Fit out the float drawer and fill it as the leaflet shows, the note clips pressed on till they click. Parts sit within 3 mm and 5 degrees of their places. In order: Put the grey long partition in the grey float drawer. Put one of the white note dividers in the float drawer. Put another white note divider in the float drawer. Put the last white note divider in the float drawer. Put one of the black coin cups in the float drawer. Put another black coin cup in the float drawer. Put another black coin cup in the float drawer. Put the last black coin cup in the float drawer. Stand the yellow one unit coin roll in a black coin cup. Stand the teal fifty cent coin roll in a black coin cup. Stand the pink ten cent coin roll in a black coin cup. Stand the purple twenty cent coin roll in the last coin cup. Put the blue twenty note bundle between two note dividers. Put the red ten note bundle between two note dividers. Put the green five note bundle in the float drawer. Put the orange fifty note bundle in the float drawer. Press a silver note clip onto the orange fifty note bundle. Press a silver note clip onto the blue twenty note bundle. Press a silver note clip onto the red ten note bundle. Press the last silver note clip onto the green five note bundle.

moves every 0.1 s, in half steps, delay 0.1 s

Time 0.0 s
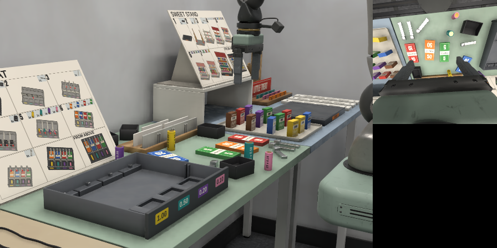C513 R545554609500600500449500414110e612462559

hold
R494502505500494500500
R485504514500486500500
R476506523500478500500
R467508529500470500500
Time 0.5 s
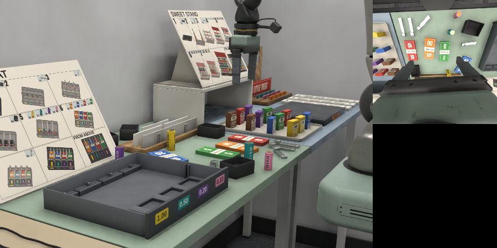C513 R542554612500600500456500410110e610463560

R462510532500466500500
R461510534500466500500
R461510534500466500500
R461510534501466502500
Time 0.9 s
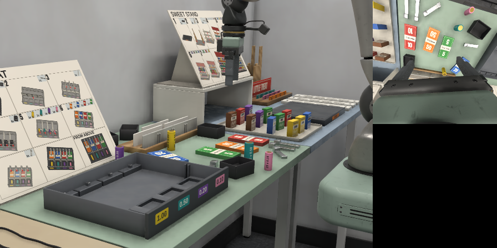C513 R534556619501600500481500402110e601465566

R461510534501466502500
R463510534500466500500
R461512534500464500500
R461510534501464502460
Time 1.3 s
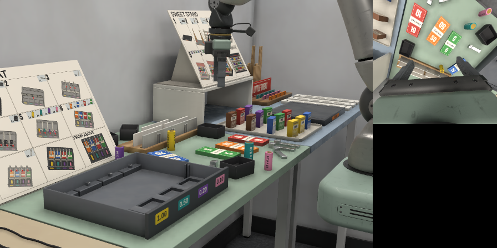C513 R526558625500600500504500400110e593468573

R461510534501466502460
R461510534500466500460
R461510534500466500460
R463510534501466502464
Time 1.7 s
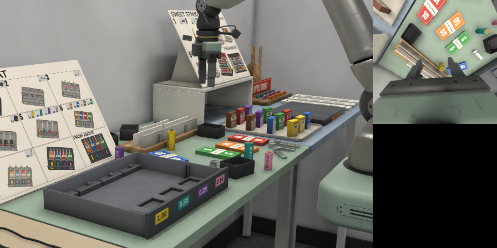C513 R516561634500600499535499406051e585474580

R463510534503466501500
R461510534502466499500
R460510533500466500500
R461510534501466502500
